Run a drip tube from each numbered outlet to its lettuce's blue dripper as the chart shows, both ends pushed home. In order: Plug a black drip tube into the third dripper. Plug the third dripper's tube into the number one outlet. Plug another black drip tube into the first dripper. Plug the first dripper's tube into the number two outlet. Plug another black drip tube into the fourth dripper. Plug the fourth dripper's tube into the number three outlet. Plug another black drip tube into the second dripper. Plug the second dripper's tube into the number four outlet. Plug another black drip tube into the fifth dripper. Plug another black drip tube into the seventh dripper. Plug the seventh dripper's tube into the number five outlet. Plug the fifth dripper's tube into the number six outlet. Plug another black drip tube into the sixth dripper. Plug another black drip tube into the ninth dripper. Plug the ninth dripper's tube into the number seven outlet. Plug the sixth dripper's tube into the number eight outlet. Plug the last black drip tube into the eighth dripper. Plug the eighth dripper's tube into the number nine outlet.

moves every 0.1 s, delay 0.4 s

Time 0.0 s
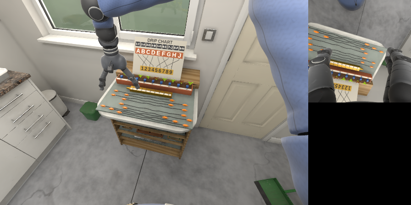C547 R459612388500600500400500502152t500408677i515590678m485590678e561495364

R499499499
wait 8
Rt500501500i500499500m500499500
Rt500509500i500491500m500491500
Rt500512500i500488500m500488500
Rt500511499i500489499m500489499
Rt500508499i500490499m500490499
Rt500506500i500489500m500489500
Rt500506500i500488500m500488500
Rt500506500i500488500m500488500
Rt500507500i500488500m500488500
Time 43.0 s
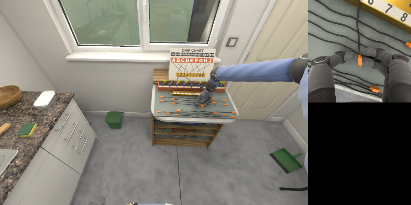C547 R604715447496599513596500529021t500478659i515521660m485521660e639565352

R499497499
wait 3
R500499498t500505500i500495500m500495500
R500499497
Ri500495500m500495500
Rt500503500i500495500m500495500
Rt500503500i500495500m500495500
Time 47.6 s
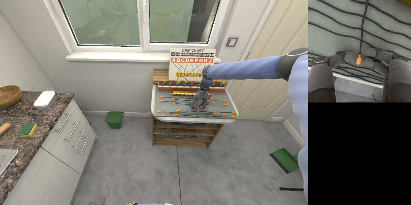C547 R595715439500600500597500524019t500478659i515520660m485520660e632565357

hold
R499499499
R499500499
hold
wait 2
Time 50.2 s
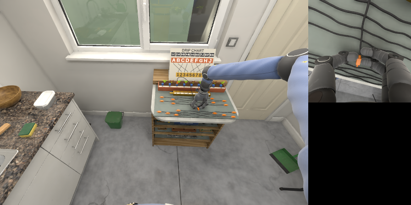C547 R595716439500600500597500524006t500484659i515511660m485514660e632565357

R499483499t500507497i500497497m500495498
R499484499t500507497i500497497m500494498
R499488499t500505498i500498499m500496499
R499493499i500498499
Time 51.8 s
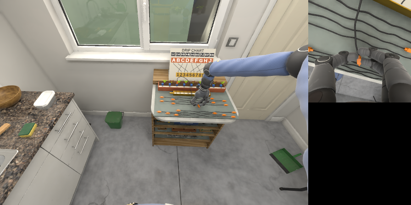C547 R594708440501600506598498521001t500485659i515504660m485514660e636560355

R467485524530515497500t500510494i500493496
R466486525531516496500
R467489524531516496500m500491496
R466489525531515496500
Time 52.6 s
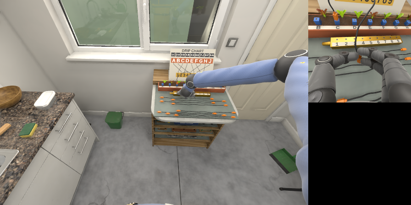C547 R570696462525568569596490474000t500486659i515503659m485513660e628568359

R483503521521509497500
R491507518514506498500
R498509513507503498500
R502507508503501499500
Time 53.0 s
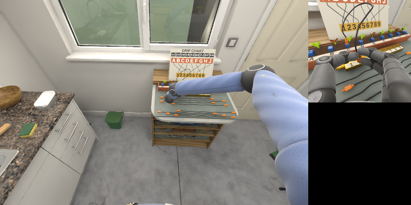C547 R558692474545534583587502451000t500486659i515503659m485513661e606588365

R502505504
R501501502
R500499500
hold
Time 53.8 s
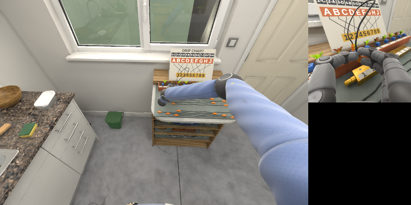C547 R555696484554514583582511444000t500486660i515503659m485513661e587598367

hold
hold
hold
R499499498497499502500
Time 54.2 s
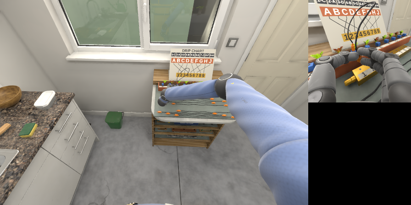C547 R555696484554514583582511444000t500486660i515503659m485513661e587598367

R499500498493497504500
R500501499488496506500
R499502499485495508500
R499501500487495508500
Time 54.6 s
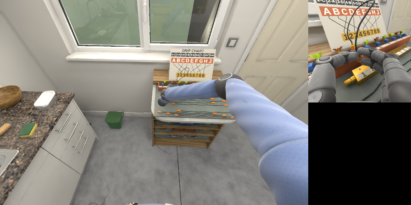C547 R555696484554514583583511445000t500486660i515503659m485513661e587598367

R499501499491496506500
R498500499495498503500t500509494i500494497
Rm500492496
Rt500505497i500497499m500494498
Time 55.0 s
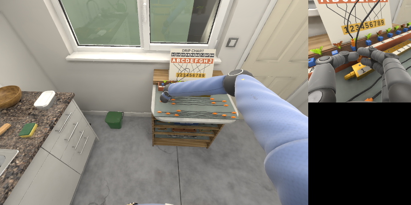C547 R555698484547534582585509448000t500486660i515503659m485513661e595592367

hold
Rt500506496
hold
hold
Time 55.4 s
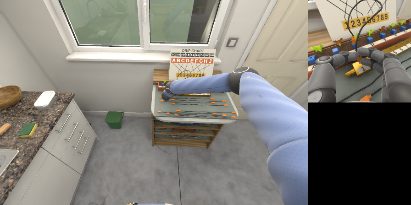C547 R555699484543541581586509449000t500486660i515503660m485513661e598589367

hold
R499500498
R499503497501501500500
R500504498
R500503500
R500502500
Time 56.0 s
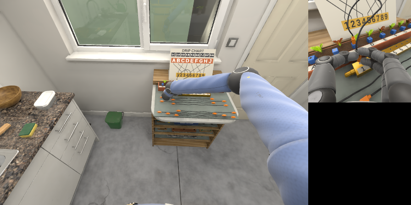C547 R555699484543541581586509449000t500486660i515504660m485513661e598589367

R499502499
hold
Rt500507496i500496498m500494497
Rt500506496
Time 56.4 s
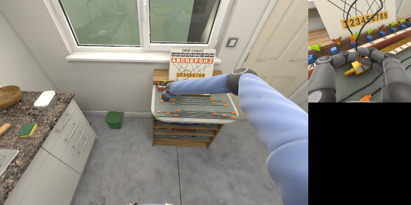C547 R555701484544540581585510449000t500486660i515504660m485513661e597591367

hold
hold
R499500498
hold
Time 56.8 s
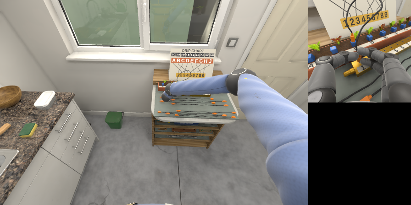C547 R555702484544540581585510449000t500486660i515503660m485513661e597591367

R499501499t500507496
R499502499t500508495i500495498m500494497
Rt500509494i500495497m500493496
Rt500510494i500494497m500492496
Rt500511493i500493496m500491495
Rt500512493m500490495
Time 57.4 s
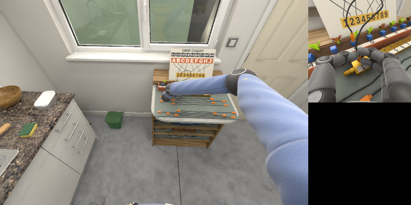C547 R555702484544540581585510449000t500486660i515503660m485513661e597591367

hold
hold
hold
R500501499t500517488i500489492m500486492
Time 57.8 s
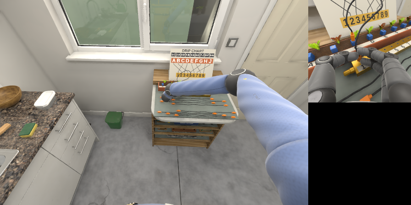C547 R555703484544540581585510449000t500486660i515503660m485513661e597592367

R500503499500499501500t500523483i500484489m500480489
R500506499t500524482i500483488m500480488
R500509499500500500500
R499511499
R500512499
R500510499
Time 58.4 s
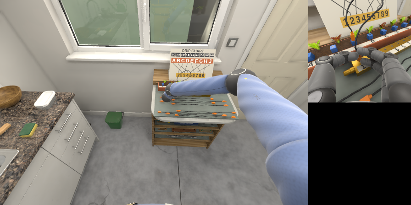C547 R555703484543540581585511449000t500486660i515502659m485513660e597591367

R500508499
R500503499
R500498499
R500497499
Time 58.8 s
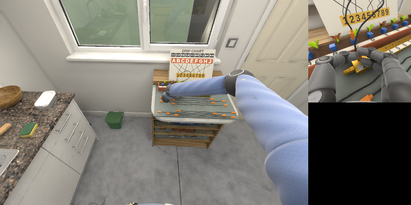C547 R555705485543540581585511449000t500486660i515502659m485513660e596593368

hold
hold
R499497498500500500500
hold
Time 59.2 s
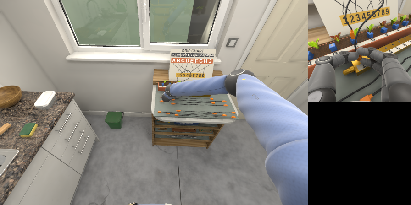C547 R555704484543541581585511449000t500486660i515502659m485513660e596592367

hold
hold
Rt500523483i500485489m500481489
Rt500513490i500496494m500490493
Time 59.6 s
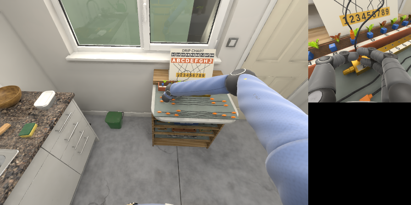C547 R555704484543541580585511449000t500486660i515502660m485513660e597592367

Rt500499496i500511499m500502498
Rt500492499i500519500m500508500
Rt500490500i500519502m500509501
R499498498t500492501m500507501
Rt500497500i500504500m500503500
hold
R499498498t500501500i500499500
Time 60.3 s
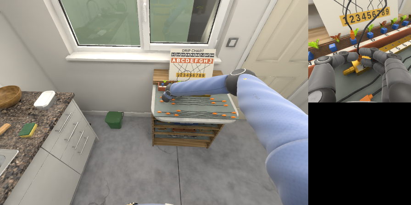C547 R555704484543541581585511449006t500484658i515511659m485515659e597592367

R498498496501500499500
R495496491
R491494484
R488493477500501501500
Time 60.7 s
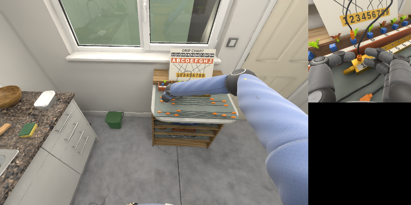C547 R555704484543541581585511449023t500477659i515522660m485521660e597592367

R485492471498503503500
R484489469496505506500
R488486473494509511500m500499500e510527487
R491486478491514515500e499528491
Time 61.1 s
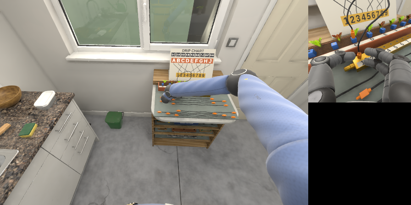C547 R553703480543540581586511449021t500478659i515522660m485522660e598592366

R496487485488517518500e489523495
R498488488487519520500e485512500
R500488488486521521500e486502504
R500488487485521522500e489481511
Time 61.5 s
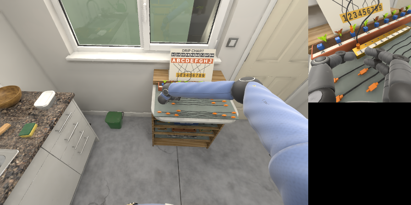C547 R547699468544549575580516443021t500478659i515521660m485521660e605600362

R500490487485521522500e495462516
R500489488485521522500e501459514
R501492488484521523500e505466509
R501493488484520524500e510471505
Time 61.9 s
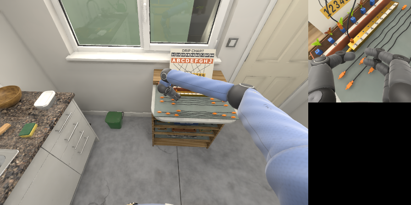C547 R547695461542574553557524421021t500478659i515521660m485521660e601606360

R501494489486518522500e511476503
R501495491488516518500e508484501
R500497493491512513500e504489501
R500497496494507509500e502493501
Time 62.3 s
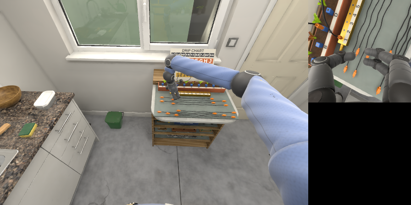C547 R547693455527593524522518404021t500478659i515521660m485521660e603591365

R499498497496503505500
hold
hold
hold
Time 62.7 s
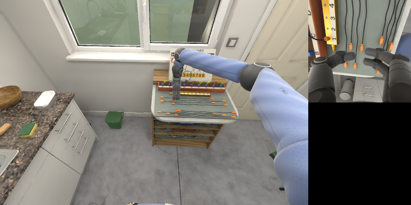C547 R546692451505600504496504400021t500478659i515521660m485521660e608583365

R501507498e495501502
R502517498e494499502
R502527498e493506501
R503533498
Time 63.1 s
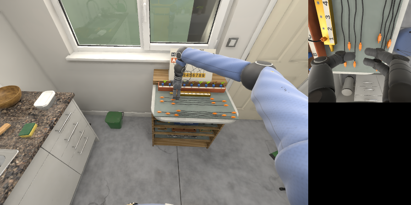C547 R547692451500600500494500400021t500478659i515521660m485521660e608582365

R503535498
R503530498500499500500
R501522498
R499515497
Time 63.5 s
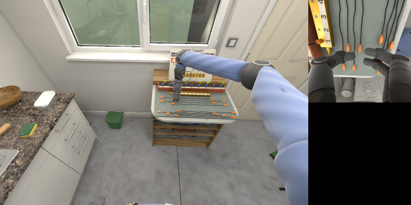C547 R547699450500600500494500400021t500478659i515521660m485521660e607582366

R499509493501498500500
R499504490501496500500
R499501490501495500500
R499501491500495500500
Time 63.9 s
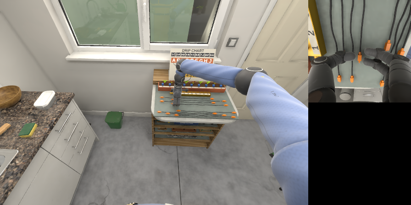C547 R549713450500600500495500400021t500478659i515521660m485521660e605589365

hold
R499499498
hold
hold
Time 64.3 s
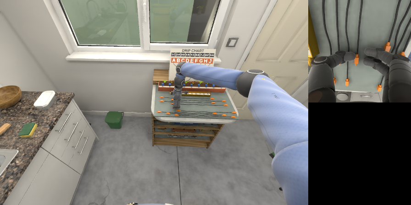C547 R549716447500600501499501400021t500478659i515521660m485521660e607590364

R500499498
hold
hold
R499499499
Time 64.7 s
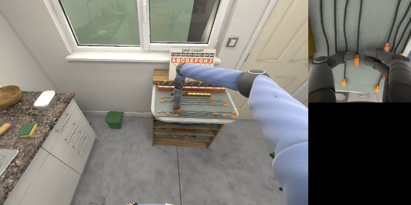C547 R549716446500600500502500400021t500478659i515521660m485521660e608591363

hold
hold
R499499499
hold
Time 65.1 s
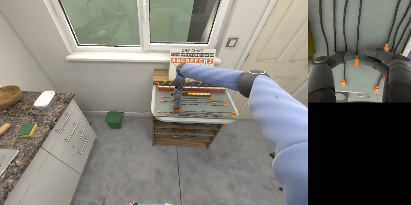C547 R549716446500600500502500400021t500478659i515521660m485521660e608591363

R499499499
hold
hold
Ri500499500
R499498499
